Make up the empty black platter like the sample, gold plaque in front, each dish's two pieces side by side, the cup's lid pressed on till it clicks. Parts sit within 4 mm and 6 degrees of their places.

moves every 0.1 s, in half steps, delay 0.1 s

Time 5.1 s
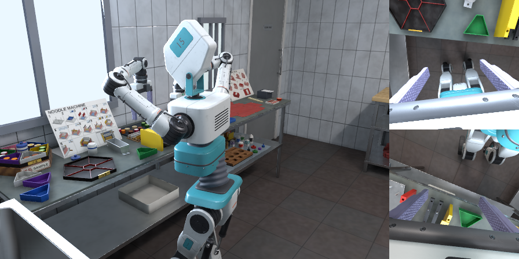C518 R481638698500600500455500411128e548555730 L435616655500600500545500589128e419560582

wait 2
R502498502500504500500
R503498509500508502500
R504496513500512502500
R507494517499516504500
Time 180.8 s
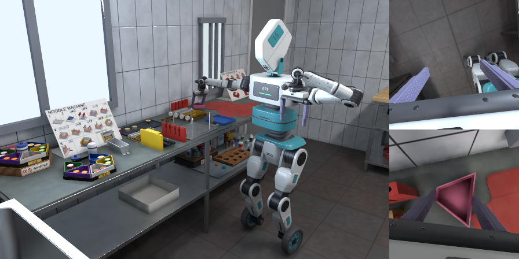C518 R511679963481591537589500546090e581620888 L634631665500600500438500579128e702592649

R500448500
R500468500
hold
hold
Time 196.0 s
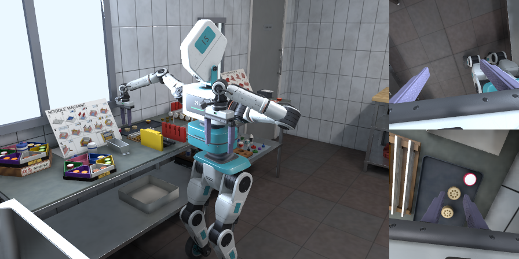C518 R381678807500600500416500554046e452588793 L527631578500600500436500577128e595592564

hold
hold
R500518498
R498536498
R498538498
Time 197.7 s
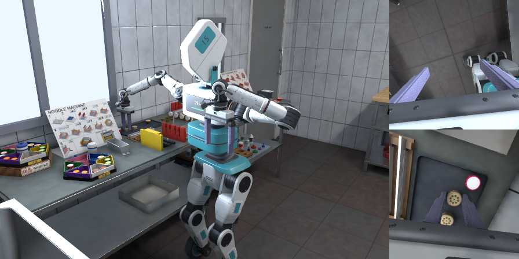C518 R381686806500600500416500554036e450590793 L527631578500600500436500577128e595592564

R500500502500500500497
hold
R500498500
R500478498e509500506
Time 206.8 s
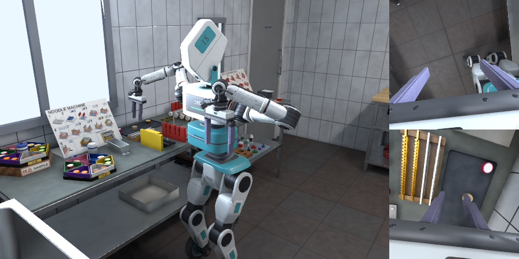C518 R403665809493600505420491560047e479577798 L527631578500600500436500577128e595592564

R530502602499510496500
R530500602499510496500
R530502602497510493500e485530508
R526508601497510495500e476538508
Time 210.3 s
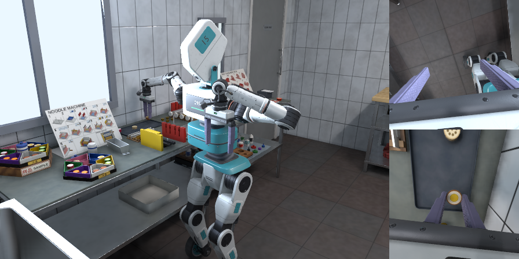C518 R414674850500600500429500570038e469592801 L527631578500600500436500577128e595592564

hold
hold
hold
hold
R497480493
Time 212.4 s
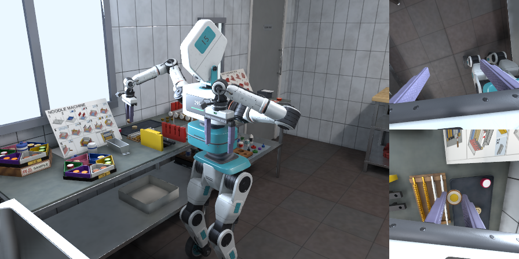C518 R391661774492599512442485580038e463571792 L527631578500600500436500577128e595592564

R467500400504506503500
R467500400504506503500
R469500402503506505500e428552484
R472500410501506504500
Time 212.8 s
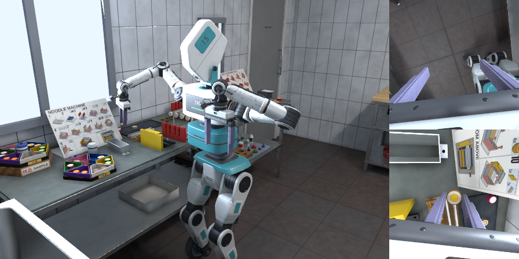C518 R384661752490598517446481582038e448579788 L527631578500600500436500577128e595592564

R473498417502504502500
R475498427504502503500
R480500446502504502500
R486500461500504502500
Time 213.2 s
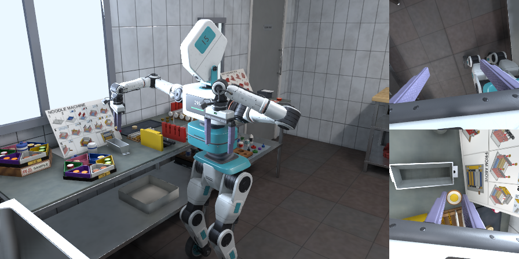C518 R380661737489598519449478583038e433604783 L527631578500600500436500577128e595592564

R488500464500504502500
R487496457502502502500e467546454
R487498455e469506463
R484500449504502503500e466494458
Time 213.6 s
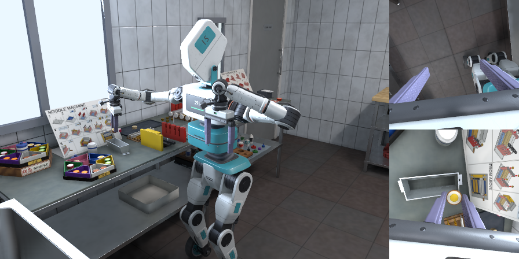C518 R377661728489597519451478585038e426619773 L527631578500600500436500577128e595592564

R481500438504504503500e463490452
R478498432504504503500e460486443
R472498419504504503500e457484428
R468498406504506503500e455484412
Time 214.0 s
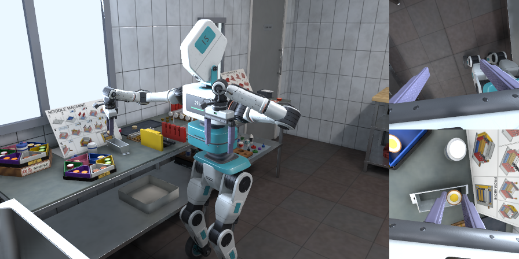C518 R372661713488597523454474585038e417617759 L527631578500600500436500577128e595592563

R467498400503506505500e461486405
R470500398503506505500e469482404
R471506400504504503500e474472399
R469512402504504503500e482464398
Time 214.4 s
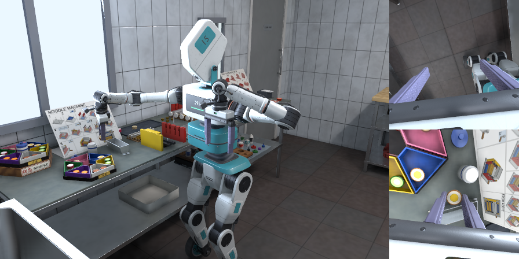C518 R366661691488595527459470586038e410612737 L527631578500600500436500577128e595593563

R471526404503506505500e490466397
R473536415503506505500e500484401
R483544445e504504436
R492544474
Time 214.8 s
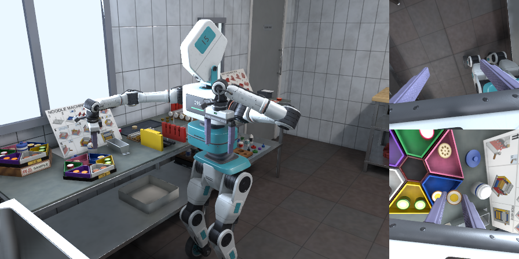C518 R361668673487594531463467587038e409608716 L527631578500600500436500577128e595592563

R497528493
hold
hold
R500502500
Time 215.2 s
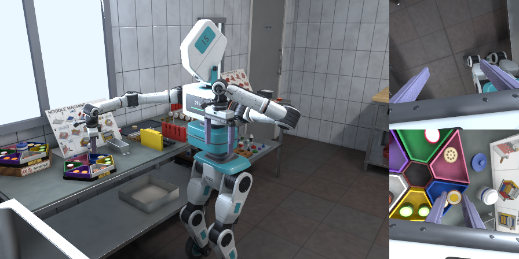C518 R360671673487594530463467587038e409610716 L527631578500600500436500577128e595592564

R500506500
R500522498
R500538498
R500546500
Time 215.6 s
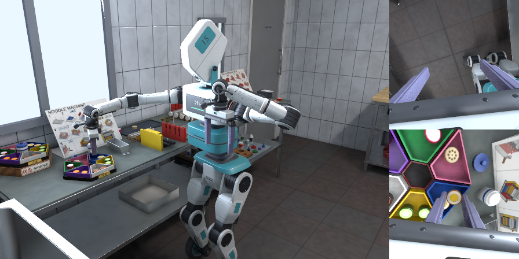C518 R360676672487594530463467587038e410612715 L527631578500600500436500577128e595592564

R500542500
R500526498
R500510498500500500507
R500502500
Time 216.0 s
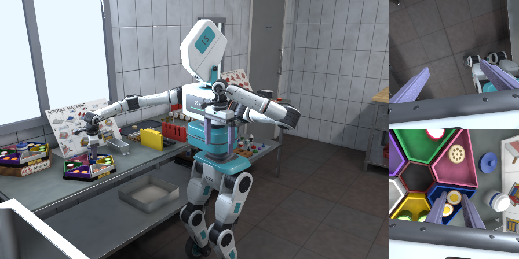C518 R360682672487594530463467587038e410614715 L527631578500600500436500577128e595592564

hold
hold
hold
hold
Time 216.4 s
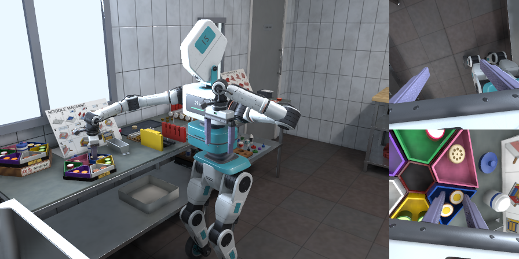C518 R360682672487594530463467587045e410614715 L527631578500600500436500577128e595592564

R500476500
R501452504
R506430523498500500500
R513424549496502497500
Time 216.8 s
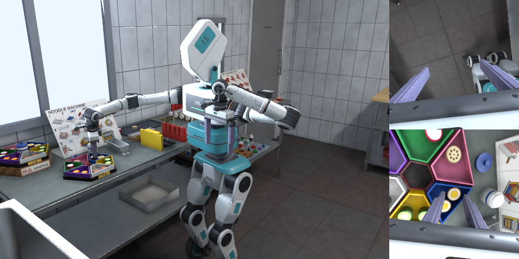C518 R361673674487595530463468587045e409611718 L527631578500600500436500577128e595592564

R516440576496502497500
R521466595494500497500
R526486605494500497500
R525496607495502495500
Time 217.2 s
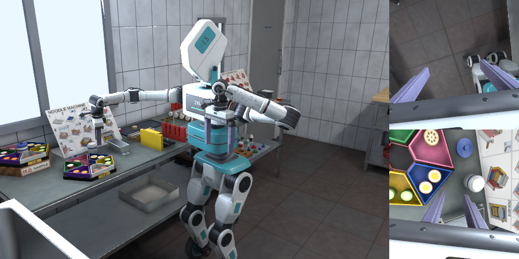C518 R365663694488596525463472588045e410608741 L527631578500600500436500577128e595592564

R525502607495502495500
R526504605495500495500
R525502607495502495500
R527502608495502495500
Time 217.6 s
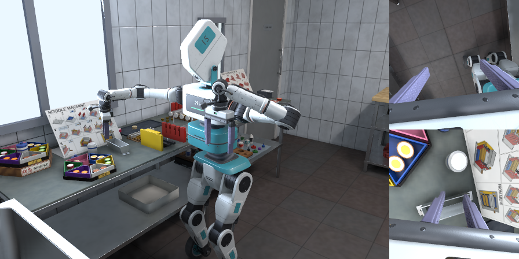C518 R370664717491597521463477590045e419607764 L527631578500600500436500577128e595592564

R526502605492500497500
R525502607492500497500
R525502607494502497500
R526502605494502497500
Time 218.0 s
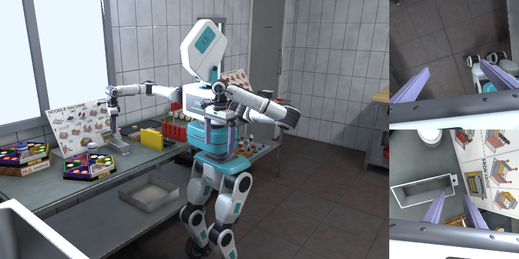C518 R376664741493598516463482591045e433605783 L527631578500600500436500577128e595592564

R526502605495500495500
R525502607495500495500
R523502607494502497500e566496541
R525502607494502497500
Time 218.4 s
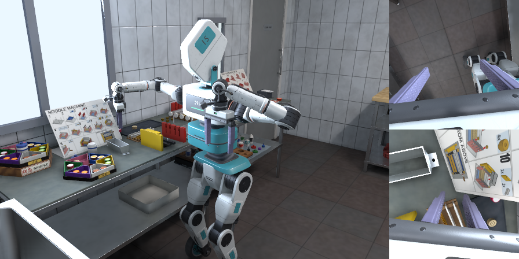C518 R381665764495599511463488592045e449602794 L527631578500600500436500577128e595592564

R525502607494502497500
R525502607494502497500
R526502605494500497500
R526504605494500497500e541500513
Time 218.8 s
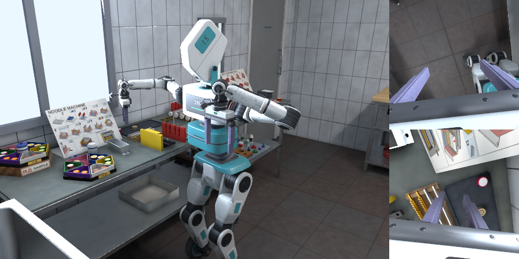C518 R387665788498600506463493593045e461601799 L527631578500600500436500577128e595592563

R524508605494500499500e531506511
R524514605494502499500e521508507
R523530599494502497500
R522546589496500497500
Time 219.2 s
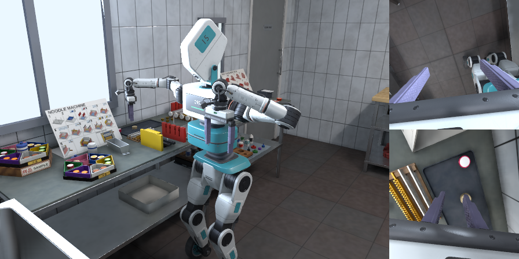C518 R392669811500600501464499593045e466602801 L527631578500600500436500577128e595592564

R513550559
R505546529
R501528508
hold
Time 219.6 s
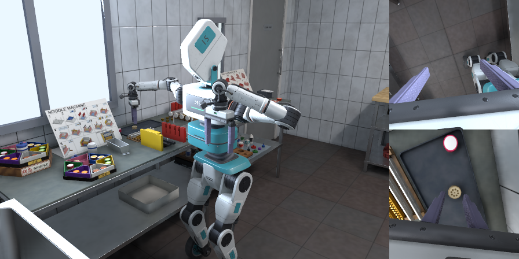C518 R393678819500600500464500593045e466604801 L527631578500600500436500577128e595592564

hold
hold
R500518500
R500536500
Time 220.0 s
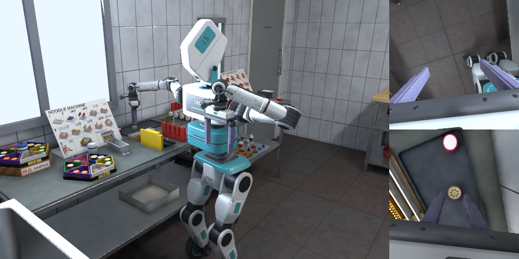C518 R394680819500600500464500593045e466604801 L527631578500600500436500577128e595592564

R498536500498500500500
R500526500e496510501
R500514500e500510500
hold
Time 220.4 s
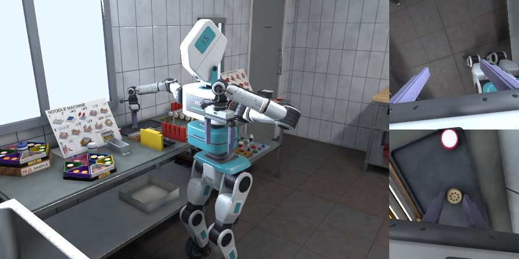C518 R393686819500600499464501593045e465606801 L527631578500600500436500577128e595593563

hold
R500500500500500500497
R500500500500500500496
hold
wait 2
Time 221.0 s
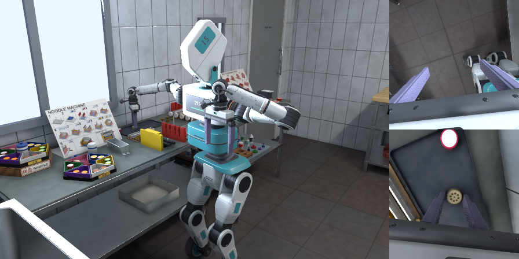C518 R393686819500600500464500593041e465606801 L527631578500600500436500577128e595593563

R500500500500500500497
hold
R500500500500500500497
hold
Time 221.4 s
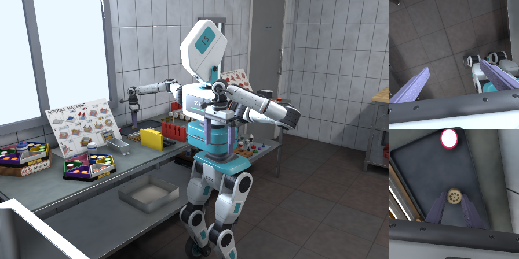C518 R393686819500600500464500593036e465606801 L527631578500600500436500577128e595593563

hold
R500496500
R500478500
R502460500
R500450500
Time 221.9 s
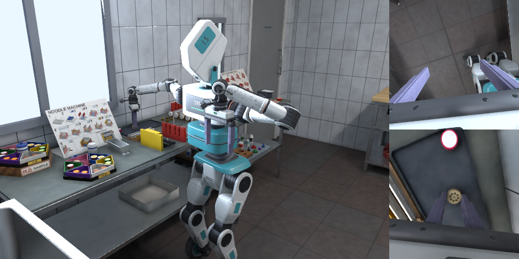C518 R393683819500600499464500593035e466605801 L527631578500600500436500577128e595593563

R500452500
R500470500
hold
hold
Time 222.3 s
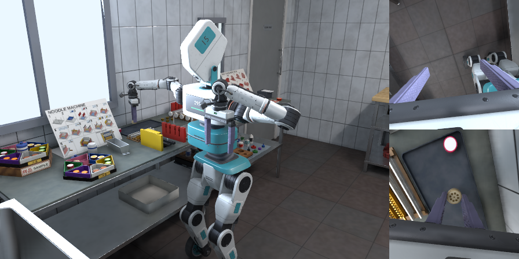C518 R393674819500600500464500593035e466603801 L527631578500600500436500577128e595593563

hold
hold
R504482488
R508466475e514498504
R516460448e525494506
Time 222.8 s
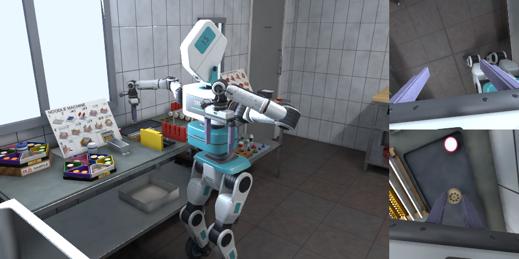C518 R394672817500600500464500593035e468602801 L527631578500600500436500577128e595592563

R525462421e533496507
R531468406
R532476402
R532480400
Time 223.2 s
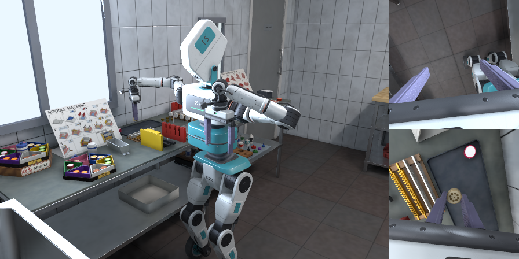C518 R400664800499600500464499593035e476601803 L527631578500600500436500577128e595592563

R530482403e514502502
R524486423
R517490446
R511496471
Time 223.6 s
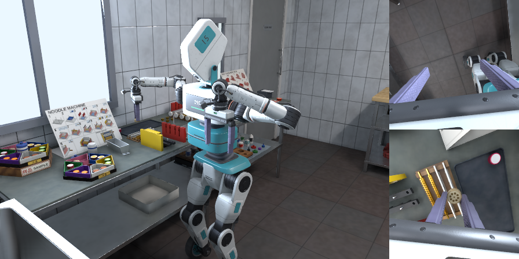C518 R406661782499600500464499593035e478600803 L527631578500600500436500577128e595592564

R504500490
hold
hold
B500500505
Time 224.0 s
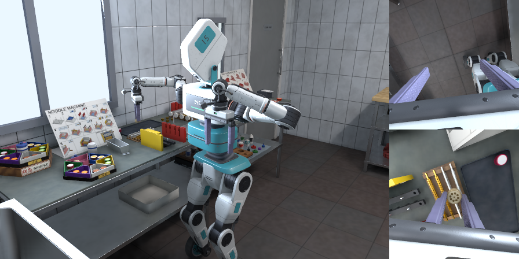C518 R406660780500600500464500593035e478600803 L527631578500600500436500577128e595592564

B501500519
R500500498 B502500537
R499500496 L502500498 B503500549
B503500548
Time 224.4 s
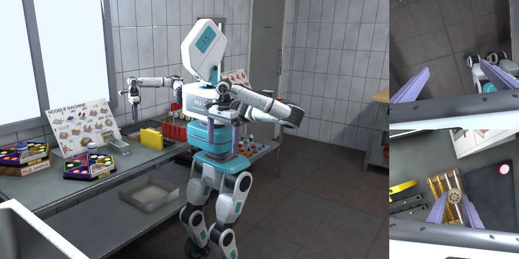C518 R399661769500600499457501590035e466600797 L535631578500600500431500572128e606592570

B502500537
B501500519
L498500502 B508500504
R501500504 B522500498
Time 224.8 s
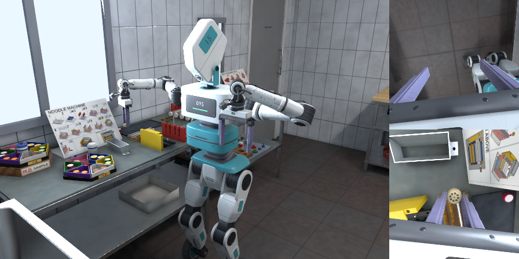C518 R392660755500600500449500586035e457600790 L545631578500600500424500565128e614592574

R498500500 B535500499
B540500500
B535500500
B520500500
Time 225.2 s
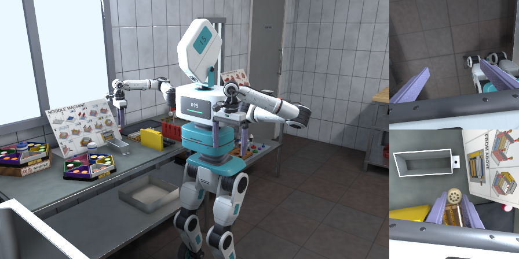C518 R382660745500600500449500586035e447600779 L534631566500600500424500566128e603592562

hold
hold
hold
hold
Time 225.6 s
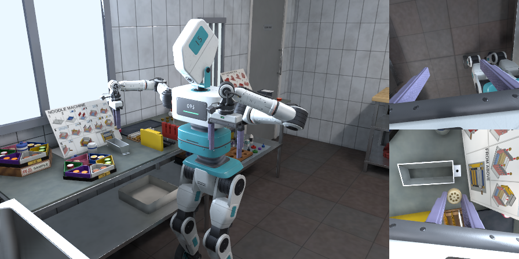C518 R380660743500600500449500586035e447600778 L533631564500600500424500566128e602592561

hold
hold
R498500498
R493502483502502502500
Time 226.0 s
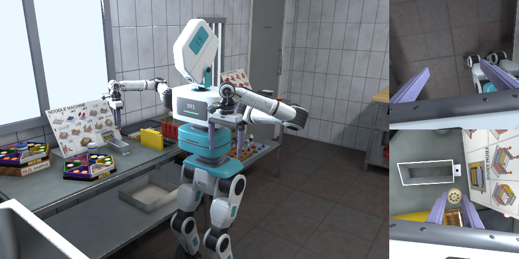C518 R380660743500600500449500586035e446600778 L533631564500600500424500566128e602592561

R483504465506504503500
R471504441510506504500
R462506423511508506500
R459508414513508508500e415504460
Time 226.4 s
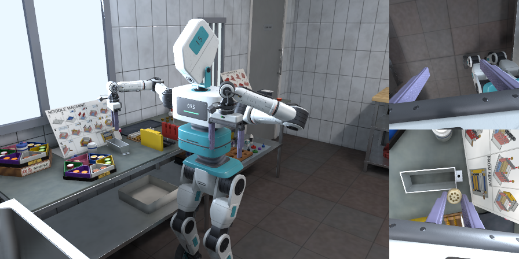C518 R376661733498600505452495588035e435599773 L533631564500600500424500566128e602592561

R457508412513508508500e411512451
R457506412513508506500e408514441
R457508412511510506500
R459508413511510506500
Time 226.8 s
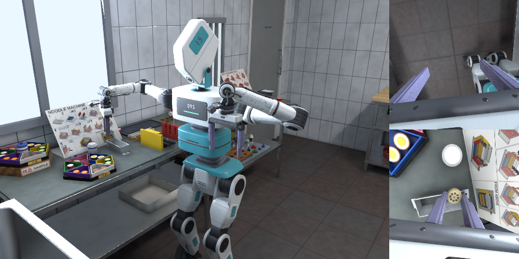C518 R367663714493599515458484589035e415602760 L533631564500600500424500566128e602592561

R459506413513508506500
R459506413513508506500
R459508413513508506500
R459510413513508506500e444514396
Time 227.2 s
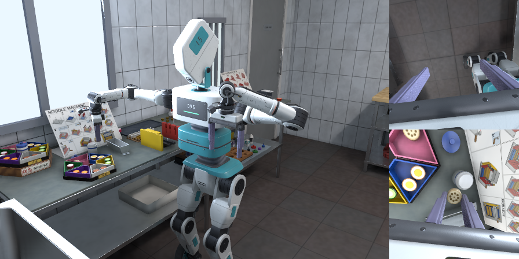C518 R358664695491596525466473590035e399608740 L533631564500600500424500566128e602592561

R459510413513508506500
R459514414513508506500
R464522421513508506500
R473526441510504504500
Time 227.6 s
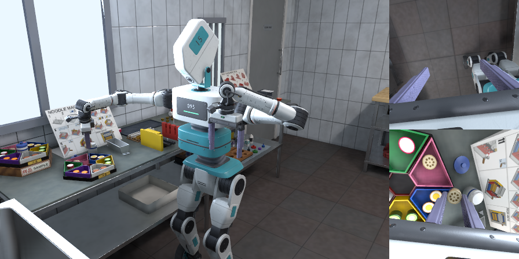C518 R349667676490593536473463589035e391610714 L533631564500600500424500566128e602592561

R483526465504502503500
R492518487
R498506498500500502500
R500500500
